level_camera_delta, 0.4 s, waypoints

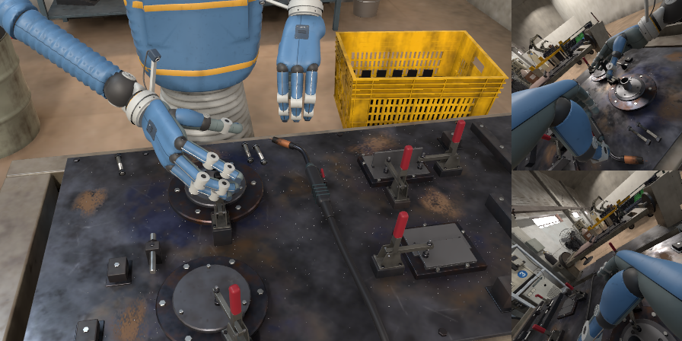R -53 642 839, 93 36 2, 0 4 -100, 154, tips 26 -17 196, 37 167 198, 7 168 200, -22 168 194. L 92 652 1071, 2 100 -2, 13 2 99, 90, tips 27 -17 199, 37 -132 200, 7 -133 200, -22 -133 194. Camera 849, 0 64 77, 100 0 0

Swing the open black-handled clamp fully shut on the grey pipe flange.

R492509529491491506500t500500500i500500500m500500500r499498500 L500501498500499499501t500500500i500500500m500500500r500500500
